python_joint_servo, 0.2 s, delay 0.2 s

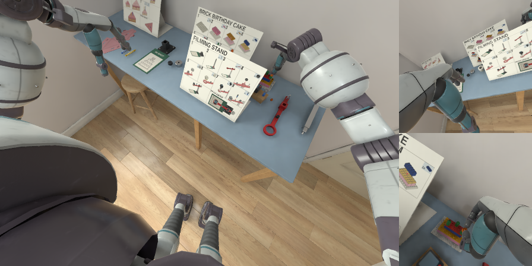R joints 76 33 -56 83 32 -70 56, 893 -185 136, 4 8 -100, 98 -21 2, 0, tips 24 42 134, 27 71 136, 9 55 79. L joints 17 57 30 136 62 -96 24, 493 449 347, 0 0 -100, -100 0 0, 119, tips 21 14 152, 30 -130 154, 6 -130 154. Torso joints 494. Base. Camera 163 18 677, 39 13 -91, 31 -95 0
right.servo_j([1.318, 0.581, -0.982, 1.447, 0.550, -1.226, 0.976])
right.gripper.move(0.000)
right.move_thumb(0.024, 0.042, 0.134)
right.move_index(0.027, 0.071, 0.136)
right.move_middle(0.009, 0.055, 0.079)
left.servo_j([0.289, 0.994, 0.523, 2.368, 1.075, -1.684, 0.424])
left.gripper.move(0.119)
left.move_thumb(0.021, 0.014, 0.152)
left.move_index(0.030, -0.130, 0.154)
left.move_middle(0.006, -0.130, 0.154)
torso.move(0.494)
base.move(0.000, 0.000, 0.000)

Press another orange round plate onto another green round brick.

right.servo_j([1.344, 0.483, -0.998, 1.234, 0.517, -1.097, 0.921])
right.move_thumb(0.025, 0.052, 0.129)
right.move_index(0.029, 0.061, 0.131)
right.move_middle(0.008, 0.055, 0.079)
left.servo_j([0.288, 0.992, 0.526, 2.370, 1.077, -1.684, 0.424])
